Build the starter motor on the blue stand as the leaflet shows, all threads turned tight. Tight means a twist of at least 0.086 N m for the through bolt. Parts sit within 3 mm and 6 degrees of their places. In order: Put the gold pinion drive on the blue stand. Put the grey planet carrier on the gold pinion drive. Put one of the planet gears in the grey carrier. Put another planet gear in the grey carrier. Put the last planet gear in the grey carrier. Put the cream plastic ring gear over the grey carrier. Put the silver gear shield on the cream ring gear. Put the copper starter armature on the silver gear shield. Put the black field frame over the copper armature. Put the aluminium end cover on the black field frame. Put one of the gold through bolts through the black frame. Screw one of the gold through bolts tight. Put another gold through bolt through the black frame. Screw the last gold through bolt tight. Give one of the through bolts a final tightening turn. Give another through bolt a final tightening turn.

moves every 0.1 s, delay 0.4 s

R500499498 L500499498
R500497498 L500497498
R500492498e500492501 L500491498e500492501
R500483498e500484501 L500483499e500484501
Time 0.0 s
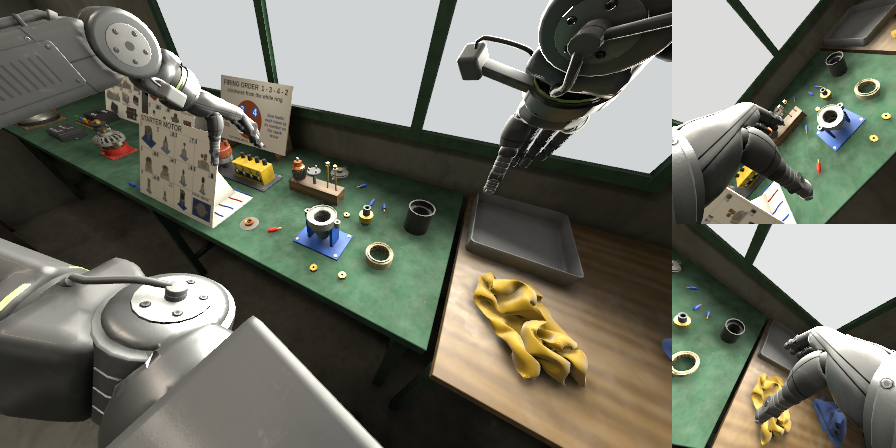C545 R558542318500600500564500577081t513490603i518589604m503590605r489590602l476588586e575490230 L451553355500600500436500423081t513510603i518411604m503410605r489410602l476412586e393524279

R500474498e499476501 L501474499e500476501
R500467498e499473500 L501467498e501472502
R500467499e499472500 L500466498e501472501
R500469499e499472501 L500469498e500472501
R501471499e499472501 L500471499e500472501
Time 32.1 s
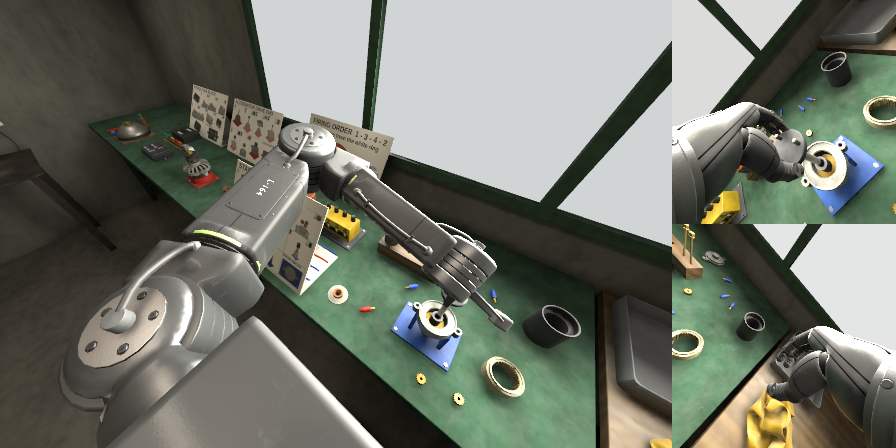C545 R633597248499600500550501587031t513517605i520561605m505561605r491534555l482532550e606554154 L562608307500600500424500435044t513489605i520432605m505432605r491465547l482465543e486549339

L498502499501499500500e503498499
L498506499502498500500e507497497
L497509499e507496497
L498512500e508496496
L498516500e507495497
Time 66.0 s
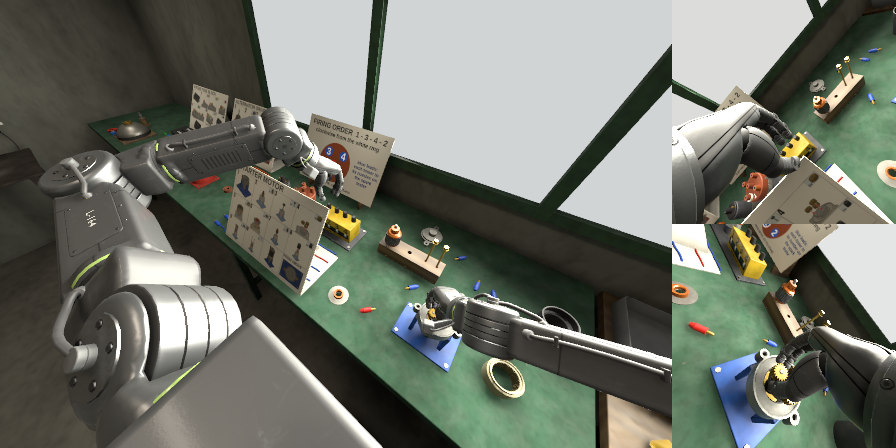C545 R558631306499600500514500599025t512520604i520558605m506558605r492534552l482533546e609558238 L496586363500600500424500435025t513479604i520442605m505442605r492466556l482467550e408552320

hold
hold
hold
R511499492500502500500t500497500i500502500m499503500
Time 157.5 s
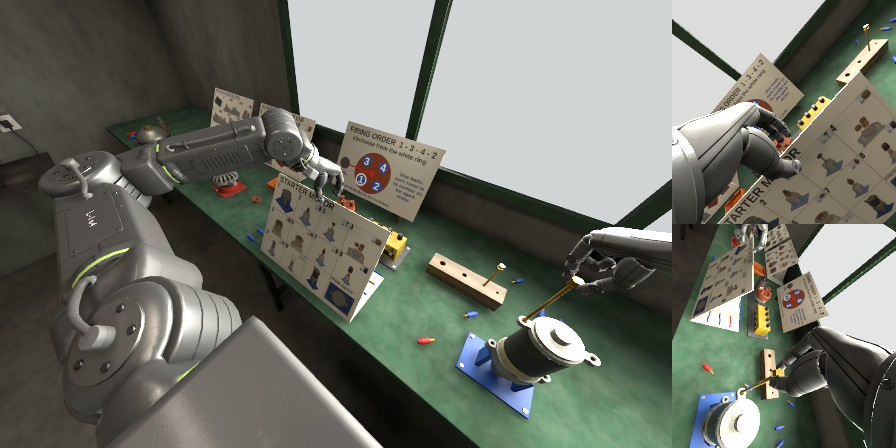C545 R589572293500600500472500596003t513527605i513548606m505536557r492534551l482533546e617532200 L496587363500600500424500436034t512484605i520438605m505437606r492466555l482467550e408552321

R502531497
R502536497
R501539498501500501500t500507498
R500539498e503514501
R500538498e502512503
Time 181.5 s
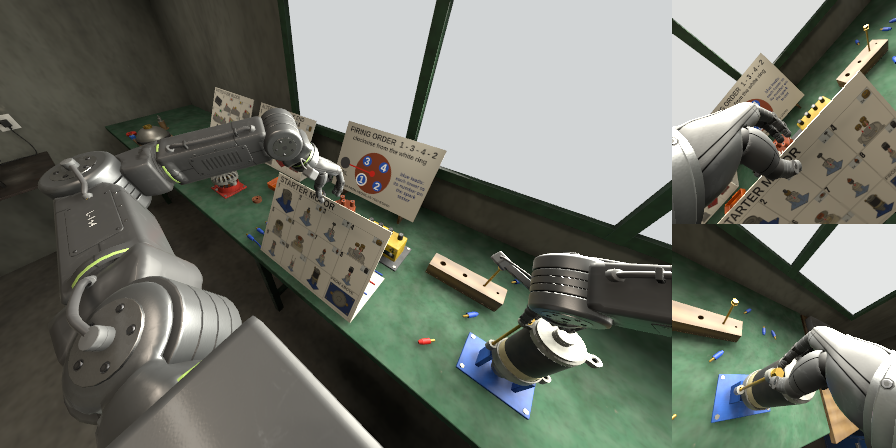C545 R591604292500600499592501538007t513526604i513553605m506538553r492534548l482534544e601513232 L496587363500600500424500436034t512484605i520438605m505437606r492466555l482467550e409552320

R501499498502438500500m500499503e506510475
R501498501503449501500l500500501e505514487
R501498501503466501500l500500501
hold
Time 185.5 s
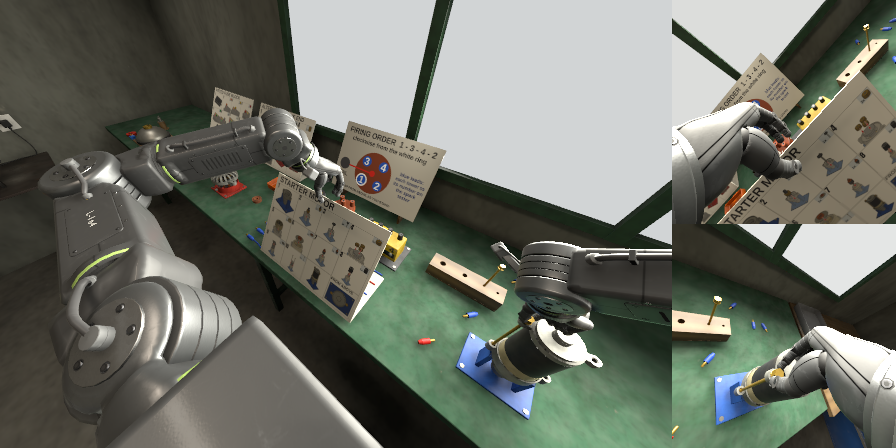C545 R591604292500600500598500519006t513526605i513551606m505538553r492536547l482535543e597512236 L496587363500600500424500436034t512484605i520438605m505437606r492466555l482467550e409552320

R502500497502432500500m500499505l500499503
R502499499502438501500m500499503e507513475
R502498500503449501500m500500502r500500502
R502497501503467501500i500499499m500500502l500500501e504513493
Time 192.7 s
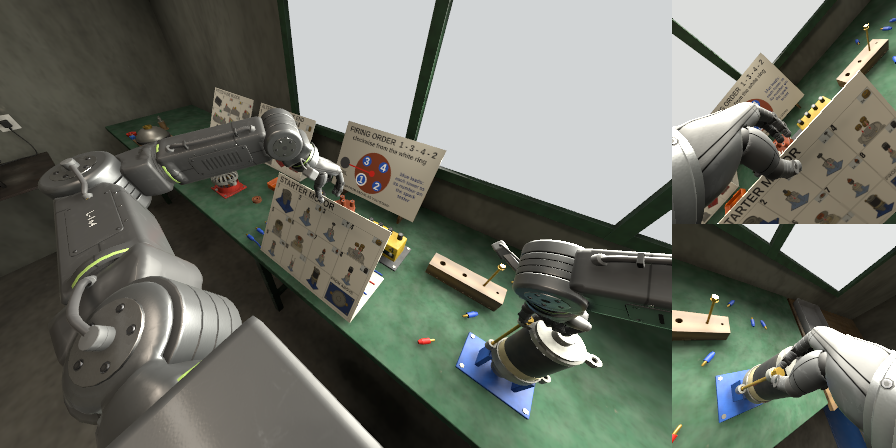C545 R591605292499600500600501497002t513529604i513550605m506537555r492533549l482533545e601519236 L496587363500600500424500436034t512484605i520438605m505437606r492466555l482467550e409552320

hold
R500499498499496500500t501508498i501492498r500501499
R500499498500489500500t500502500i500498500r500500499
R500499498500470500500t500499500i500501500r500499500
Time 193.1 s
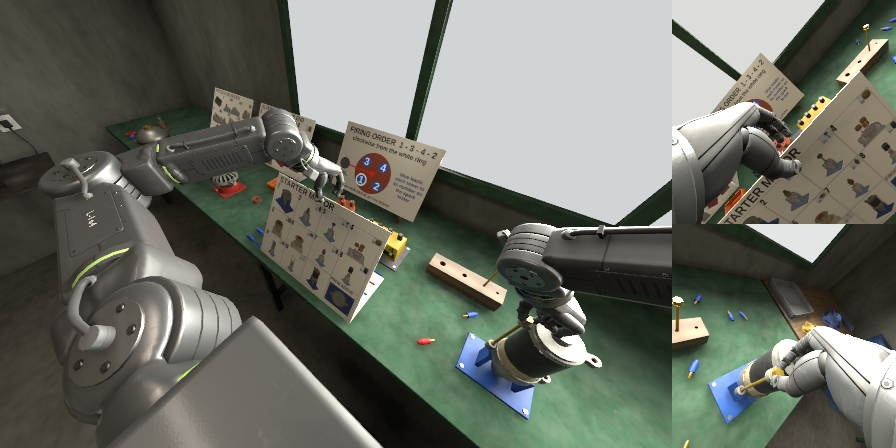C545 R591605292500600500597500475003t513528604i513549605m506538553r492534548l482534544e592515243 L496587363500600500424500436034t512484605i520438605m505437606r492466555l482467550e408552320

R501499498500451500500t500498500r500499501e513490474
R500500498500435501500i500502499e530501458
R499500498500429501500t500498500i500502500e548521443
R499500498500426501500t500498500e560544430
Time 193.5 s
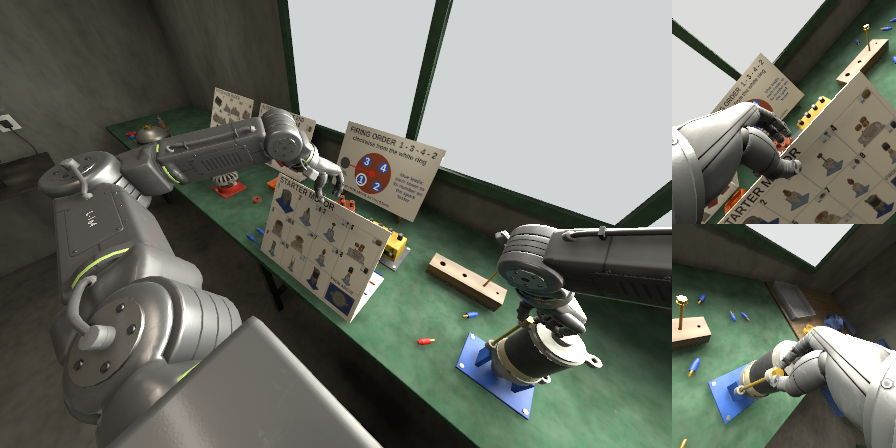C545 R591604292500600500598500481004t513528605i513550606m506538553r492535548l482534543e593514243 L496587363500600500424500436034t512484605i520438605m505437606r492466555l482467550e408552320

R500499498501426500500i500501500e558558424
R501499498502426500500t500499500e545557426
R502499497502427500500m500500501l500500501e528543439
R502499498502432500500i500501500m500499503r500500502
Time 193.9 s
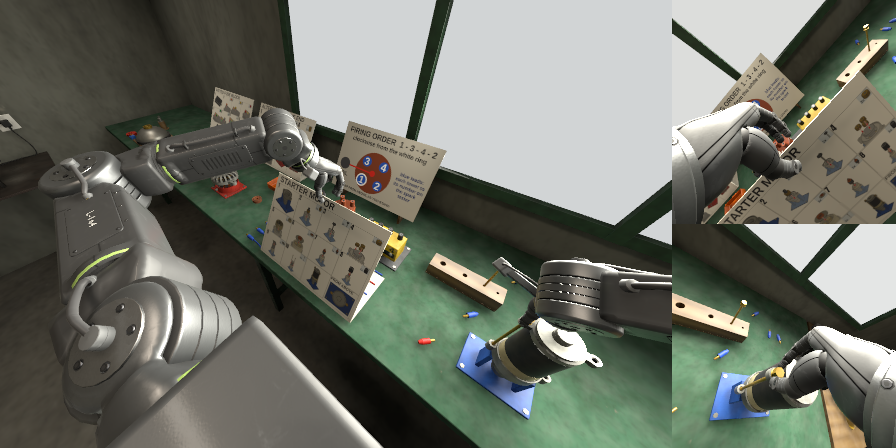C545 R591604292499600499588501548007t513525604i513553605m506538553r492534549l482534543e601514232 L496587363500600500424500436034t512484605i520438605m505437606r492466555l482467550e409552320

R502498499502438501500e505510478
R501498501503449501500l500500501e504512488
R501497501503467501500i500498500
Rt498500500
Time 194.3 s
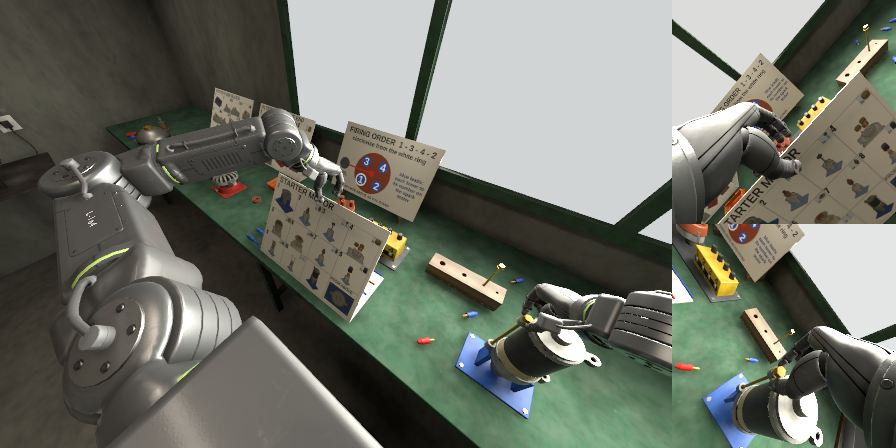C545 R590605292500600497525502597009t513524604i513554605m506538553r492534549l482534544e616530210 L496587363500600500424500436034t512484605i520438605m505437606r492466555l482467550e408552321

hold
Rt497499500
hold
Rt497500500i500498500m499500507r499500505l501499505
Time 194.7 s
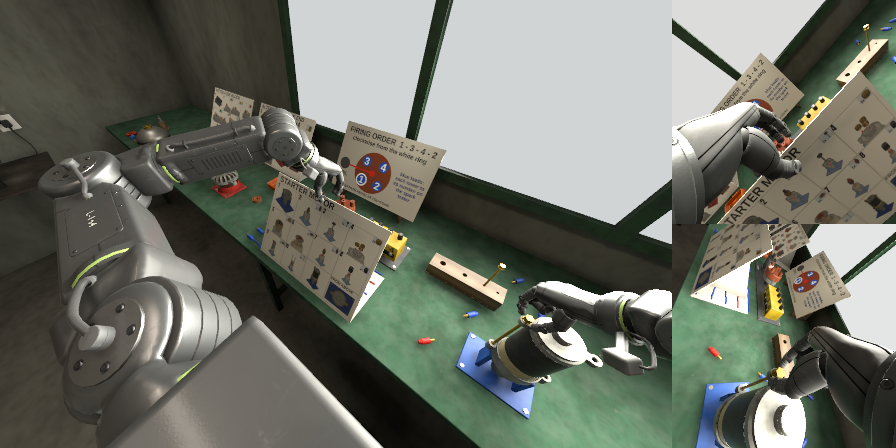C545 R590604292501600500472501596008t514525604i513554605m506537555r492534550l482534545e618534203 L496586363500600500424500436034t512484605i520438605m505437606r492466555l482467550e409552320

Rt498503500i500495500
Rt499503500i500495500
R501500499500502500500t500503501i501495500
R500500499500503500500t500499500i500497499
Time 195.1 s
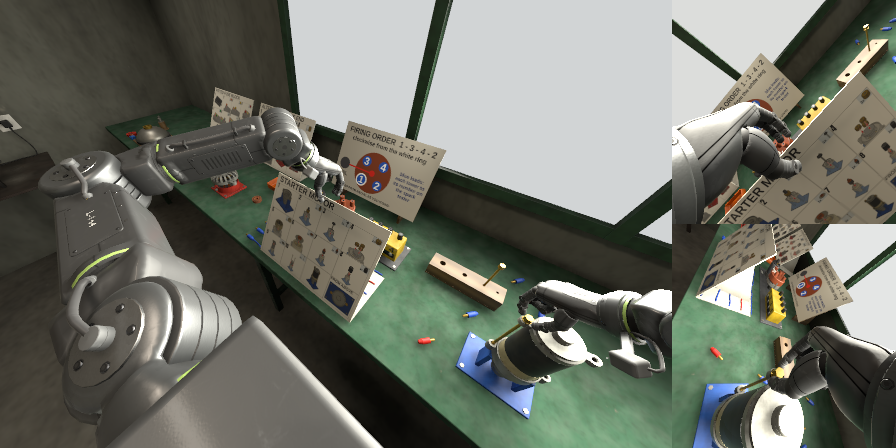C545 R591604292500600500470500595007t514526604i513554605m506537555r492534551l482534545e618534203 L496586363500600500424500436034t512484605i520438605m505437606r492466555l482467550e409552321

R500500498500506500500t500505498i501492497m500500499r500500499
R500500498500510500500t501510496i502488495m500500497r500500497l500500498e501502499
R500500498499524500500t501513496i502486495e503511498
R500500498499540500500m500500497e504517502
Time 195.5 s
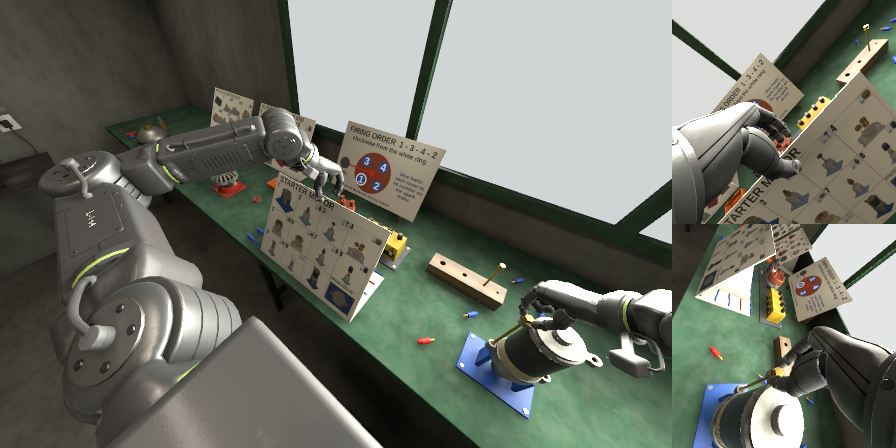C545 R591604292500600500471500596003t513528605i513551606m505537562r491534555l482533550e618534203 L496586363500600500424500436034t512484605i520438605m505437606r492466555l482467550e408552321

R500500498500556500500m500500497r500500498l501500498
R500499499502565499500r500500498e499506526
R500499499502570499500t502510497m500500497r500500498l501500498e493495543
R500499499502572499500r500500498l500500498e483477558
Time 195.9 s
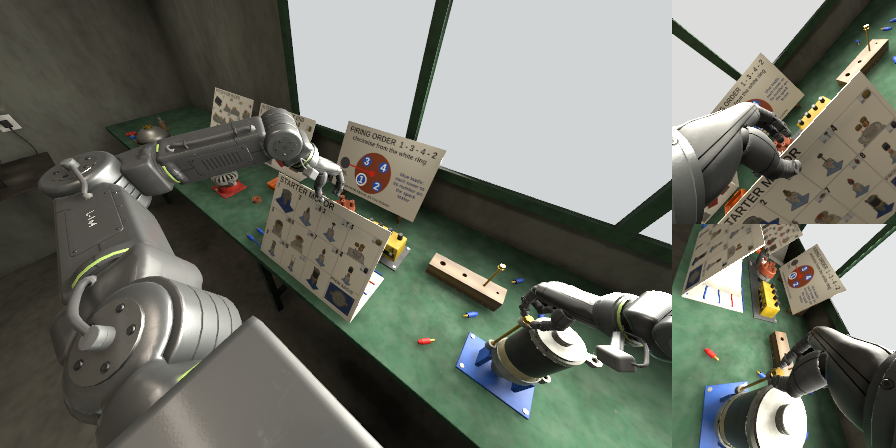C545 R590604292500600499481501598002t512529604i513550605m505537560r491534553l482533548e618535203 L496587363500600500424500436034t512484605i520438605m505437606r492466555l482467550e408552320

R500499499501573499500e470460569
R500499499500573498500t501511496m500500498r500501498l500500498e456448574
R500499499499573498500e444446573
R500499498499574498500e436451567
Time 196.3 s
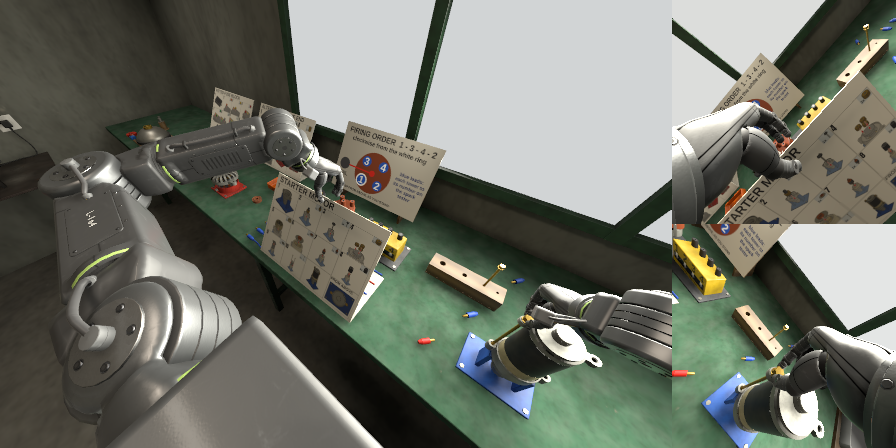C545 R590604292499600499553502585002t513530604i513550606m505537557r491534551l483533546e618538209 L496587363500600500424500436034t512484605i520438605m505437606r492466555l482467550e408552320

R500498498500562498500m500501498r500501498l500501499e443464552
R500498498500540498500
hold
hold
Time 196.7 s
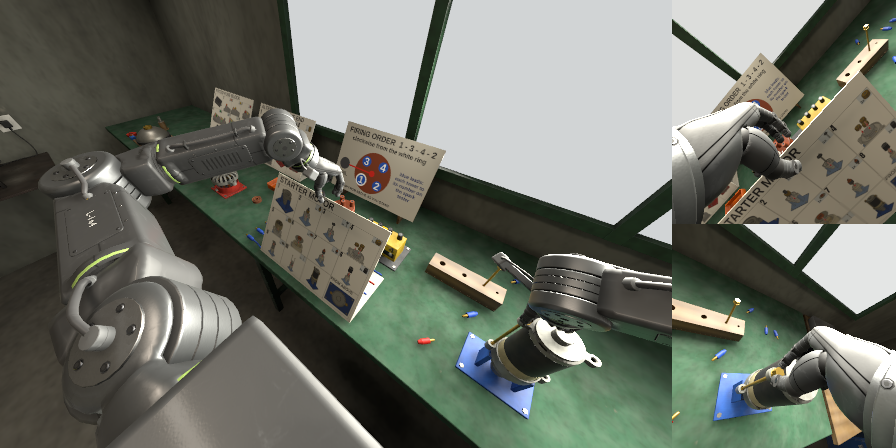C545 R590605292498600500598502521002t512529604i513550605m505537555r492534549l482533544e607524230 L496587363500600500424500436034t512484605i520438605m505437606r492466555l482467550e408552320

Rt502508498i502491497r500501499l500501500
R500499499500501500500t502505499i501495499r500501500
Rm500499501l500501501
Rt501506498m500499502r500500501
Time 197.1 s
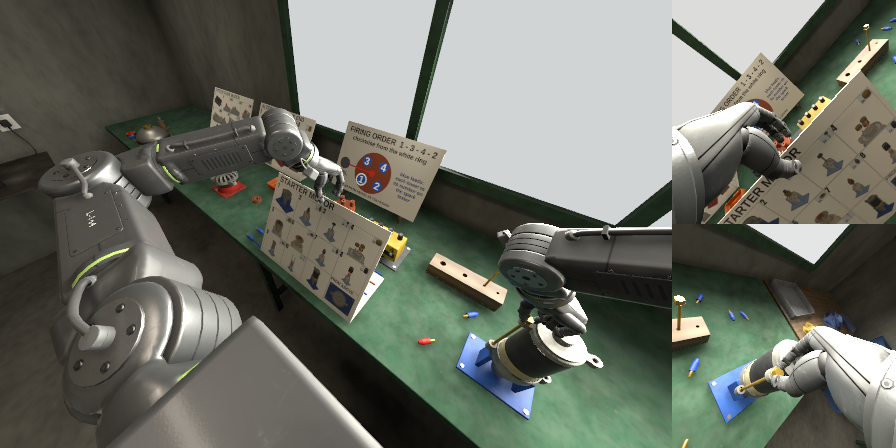C545 R591604292500600500597500476003t512529604i513549605m505538553r492535547l482534543e594515242 L496587363500600500424500436034t512484605i520438605m505437606r492466555l482467550e409552320

R500500498500499500500t501504499i500496499
R500500498500496500500t500501500i500498500m500501500
R500500498500489500500t500499500i500501500m500501499r500500499l500500499
R500500499500471500500t500499500e505492487
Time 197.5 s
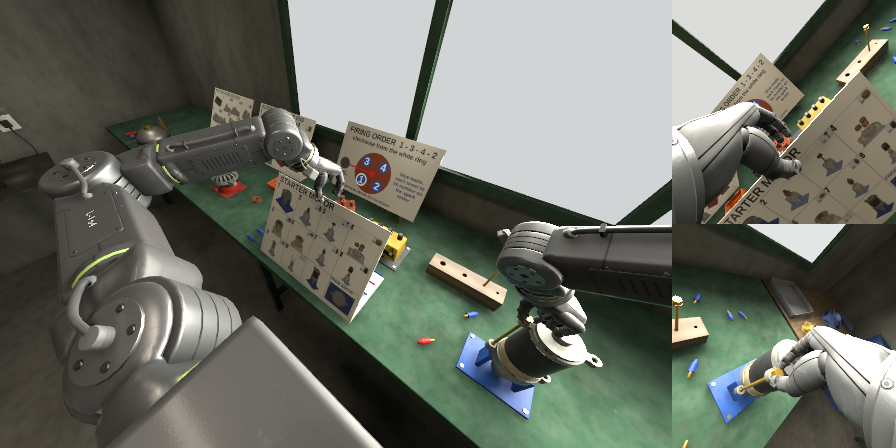C545 R591604292500600500597500475003t513528604i513550606m505538553r492536548l482535543e593515243 L496587363500600500424500436034t512484605i520438605m505437606r492466555l482467550e408552320

R501500499500451500500t500498500i500502499m500500499
R500499498500435500500t500497500i500502500e526496460
R499499497500428500500t500496500i499504500e545516444
R499499497500426501500i500503500e557538431
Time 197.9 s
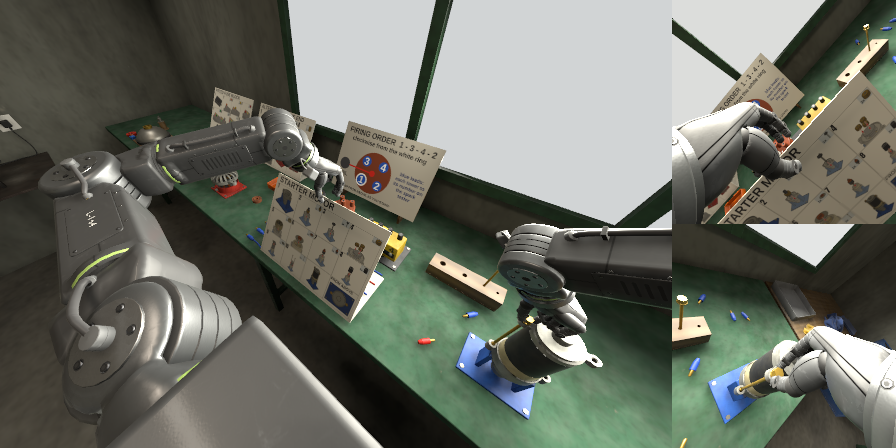C545 R591604292500600500598500482005t513527605i513551606m505538554r492536548l481535543e593515243 L496587363500600500424500436034t512484605i520438605m505437606r492466555l482467550e408552320

R499500498501426501500t500499500i500503500m500500502r500500502l500500501e557555425
R502499498501427501500i500501500m500499506r500499503l501498503e547561426
R502500498502428500500t500501500m500499504r500497504l500499504e531547437
R502499498502432500500m500498504r500499505l501498504
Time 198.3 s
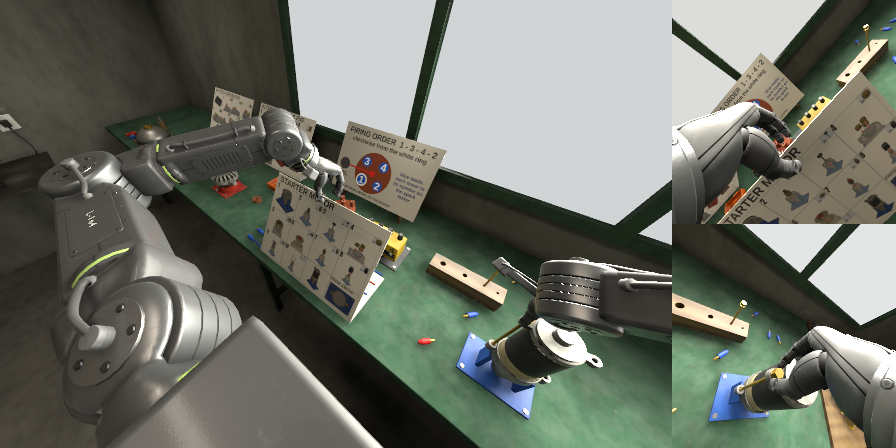C545 R591604292500600499588501548010t512523605i513554606m505538553r492536547l481535543e601514232 L496587363500600500424500436034t512484605i520438605m505437606r492466555l482467550e409552320

R502499498502438501500m500499503l501499504e507513474
R502498500503449501500m500499503r500501503e505514486
R502497501503467501500m500500502r500500502
R502498501m500500502
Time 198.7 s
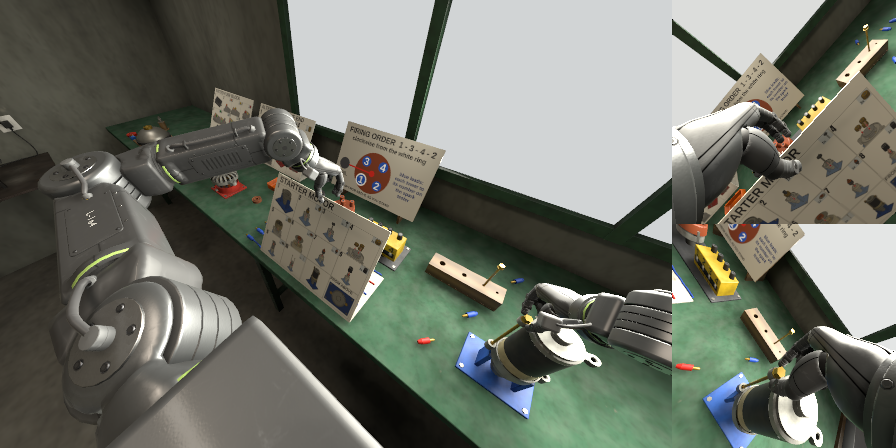C545 R590605292500600497525503597010t512523605i513556606m505537557r492534551l482533546e616530210 L496587363500600500424500436034t512484605i520438605m505437606r492466555l482467550e408552321

Rt497499500m500501501
Rm500501501
Rt497498500m500501501
Rt497497500
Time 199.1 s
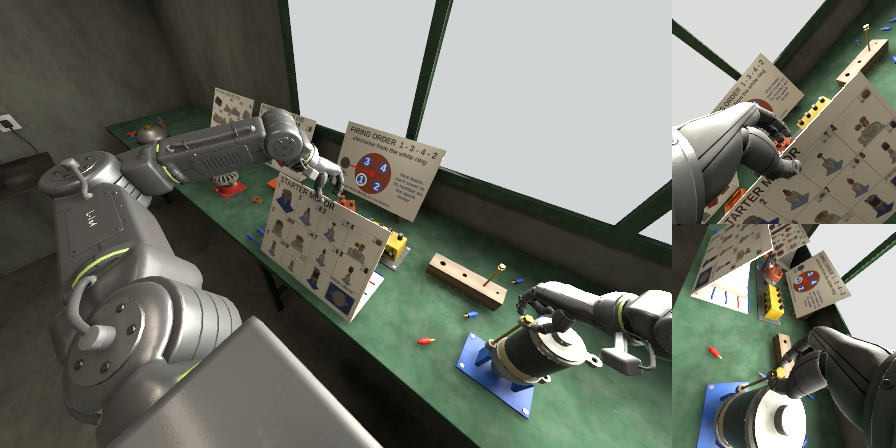C545 R591604292501600499472501596008t515525604i513556606m505536560r492534554l482532549e618535203 L496587363500600500424500436034t512484605i520438605m505437606r492466555l482467550e409552321

Rt497497500
Rt497499500i500496499r500500501l500500501
Rt498503501i500493500
Rt499503501i500494500
R500500498500502500500t499503500i500495500
R500500498500504500500
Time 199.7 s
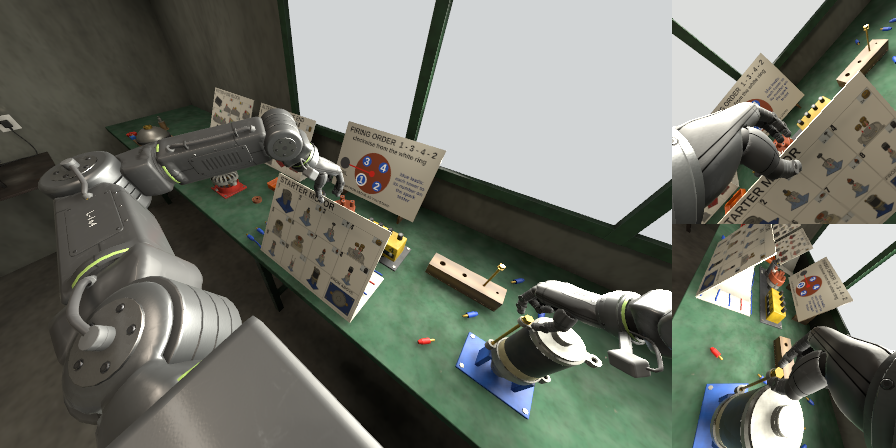C545 R591604292500600500470500595008t514525604i513556606m505537562r492534555l482532549e618535203 L496587363500600500424500436034t512484605i520438605m505437606r492466555l482467550e409552321

R500500498500507500500t500505498i501492497r500500499l500501499
R500500498500511500500t501510497i502487495m500500497r500500497l500500498e501503498
R499501498500525500500t501512496i502485494l501500498e503513498
R500501497500541500500t502512496i503485495l501500498
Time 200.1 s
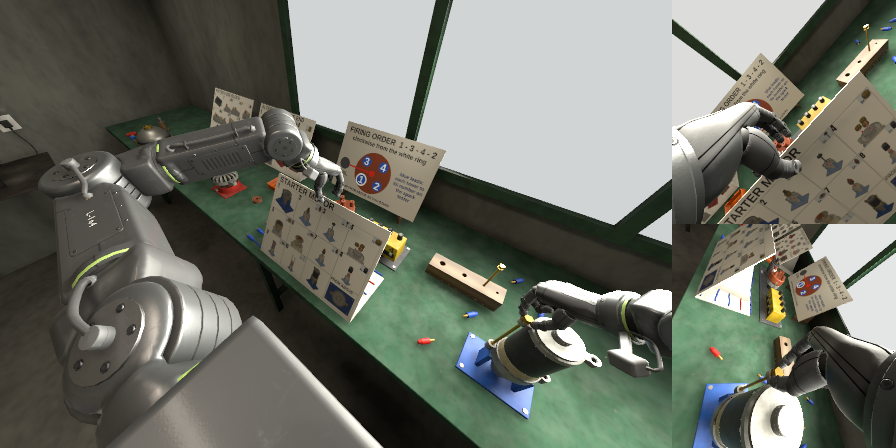C545 R591604292500600500471500596004t513528605i513551606m505537562r492534556l482532550e618535203 L496587363500600500424500436034t512484605i520438605m505437606r492466555l482467550e408552321

R500500498500556500500m500500497r500500498l501500498
R500499499501566500500r500500498l500500498
R500499499502571499500t502510497m500500497r500500498l500500498e493497545
R499499499502573499500e483477559
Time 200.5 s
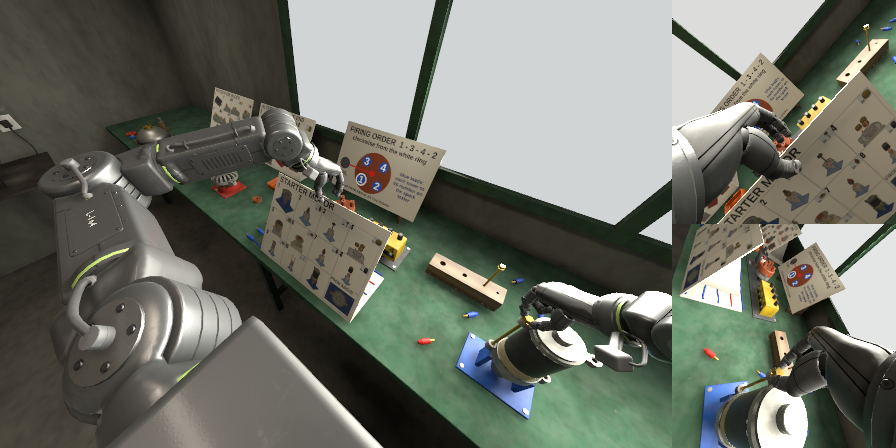C545 R590604292500600499487501599002t512529604i513550606m505537560r492534553l482533548e618536202 L496587363500600500424500436034t512484605i520438605m505437606r492466555l482467550e408552320

R499499499501573499500m500500497r500500498l500500498e469458570
R499499499500573498500e456447574
R500499499499573498500e444446572
R500499498499573498500t504512496i501485494m500501498r500501498l500501499e438453566
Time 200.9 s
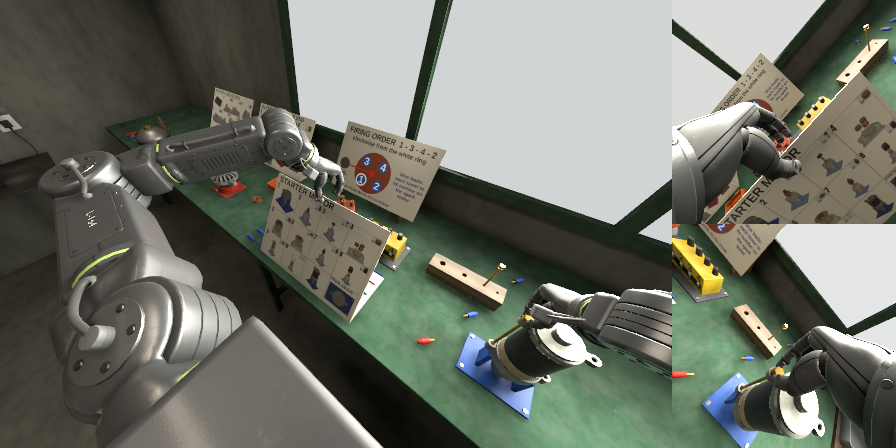C545 R590604292499600499555502583001t513530604i515550606m505537557r492534551l482533546e618539209 L496587363500600500424500436034t512484605i520438605m505437606r492466555l482467550e408552321

R500498498499560498500e448467549
R500498499500538498500
hold
Ri502486495r499501499l500501499
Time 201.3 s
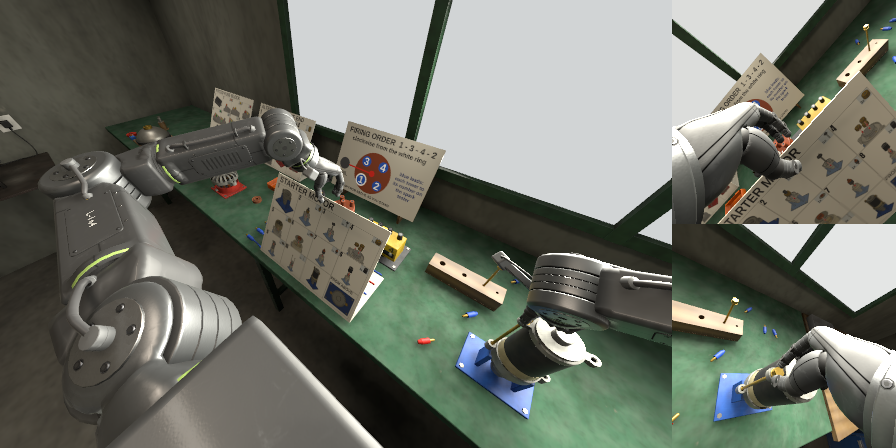C545 R590605292498600500598502518002t512529604i515549606m505537554r492534549l482533545e607525231 L496587363500600500424500436034t512484605i520438605m505437606r492466555l482467550e408552320

hold
Rt503511497i501489496
R500499499500499500500t502506498i500493498
R500500499500496500500t501502499i500498499e497496500
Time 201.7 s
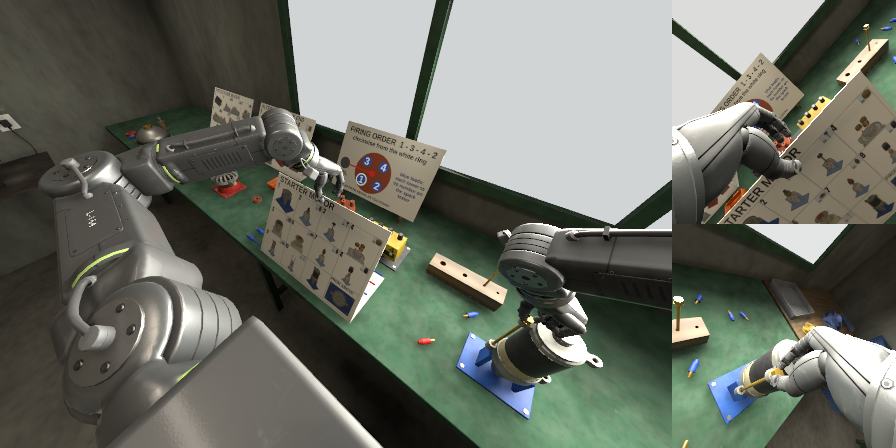C545 R591604292500600500597500476003t513528604i514549606m505538553r492535548l482534544e595516242 L496587363500600500424500436034t512484605i520438605m505437606r492466555l482467550e409552320

R500500498500488500500t500499500i501500500e497492497
R500500498500469500500t500499500i501501500
R500499498500449500500t500498500i500502500e512487473
R500500498500434501500t500498500i500502500e528497458
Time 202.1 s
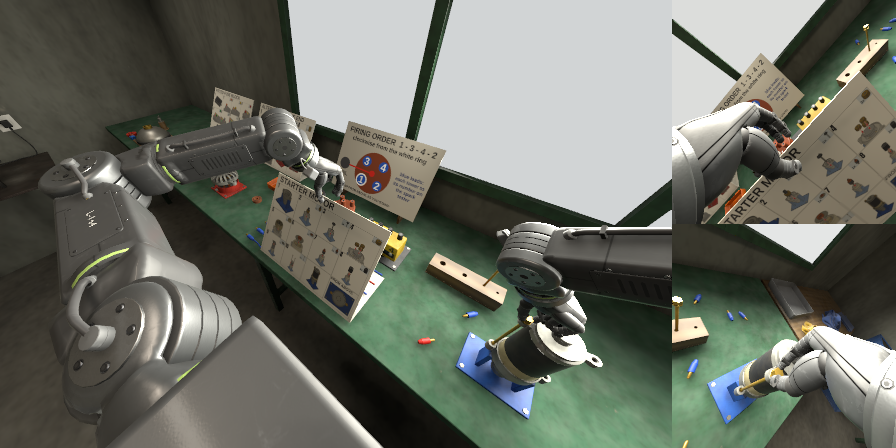C545 R591604292500600500597500476003t513528604i514550606m505538553r491535547l482535543e594516243 L496587363500600500424500436034t512484605i520438605m505437606r492466555l482467550e408552320

R499499498500428501500t500496500i499504500e546518443
R499500498500426501500t500497500i500503500e557541431
R500499498501426500500t500499500i500503500m500500501r500499501l500499501e557557424
R502499498501426500500i500501499m500499504r500499504l500500502e545559427
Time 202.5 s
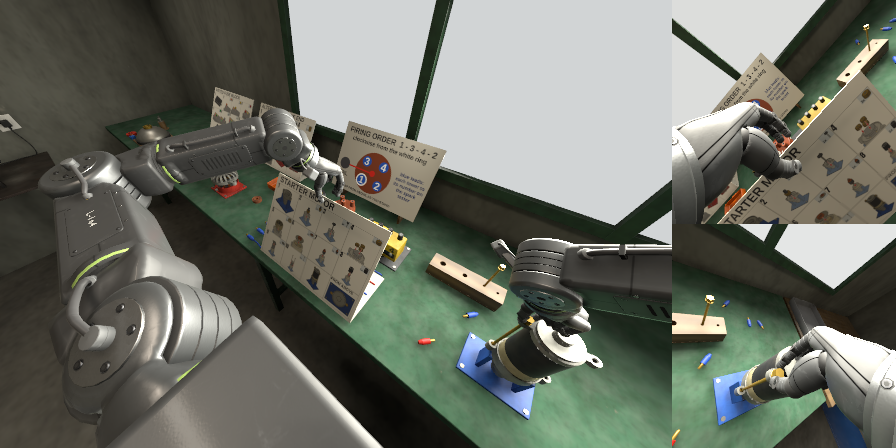C545 R591604292500600500599500512006t513526604i514552606m505538553r491535547l482535543e595513239 L496587363500600500424500436034t512484605i520438605m505437606r492466555l482467550e409552320

R502499497501428500500i499501499m500500505r500499503l500499503e530549439
R502500497502432500500i499500500m500500505r500499506l501498503
R502499498502437501500i499500500m500500505l501499504e507516475
R501498500503451501500m500499503
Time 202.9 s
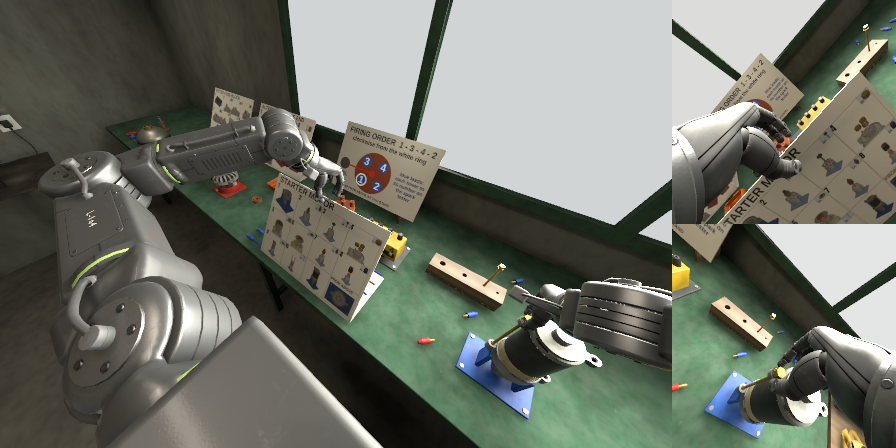C545 R590605292499600498559502581011t513523604i514555606m505538553r491535548l482534543e610522220 L496587363500600500424500436034t512484605i520438605m505437606r492466555l482467550e408552321

R501497501503470501500m500499503l500500502
R501498501t497500500r500500501l500500501
R502499500501495501500l500500501
R501500499t497499500
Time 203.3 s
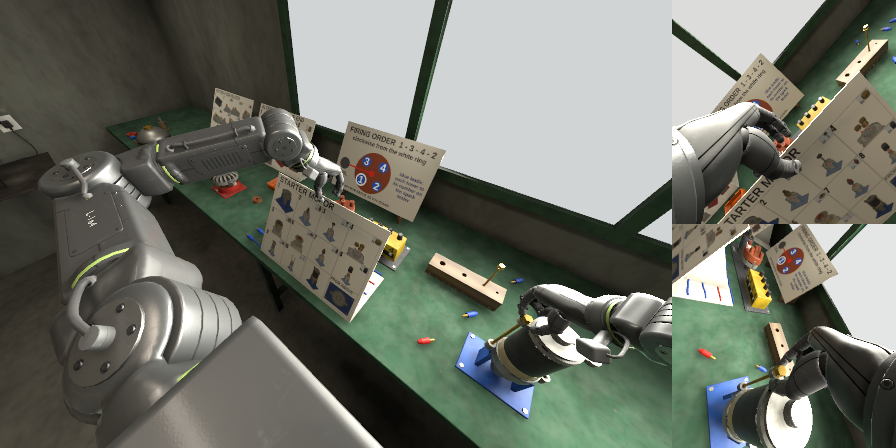C545 R590605292501600497488503599010t514524604i513556605m506537560r492533554l482533548e617533205 L496587363500600500424500436034t512484605i520438605m505437606r492466555l482467550e408552321

Rt497498500
Rt496497500
hold
Rt497498501m500500501
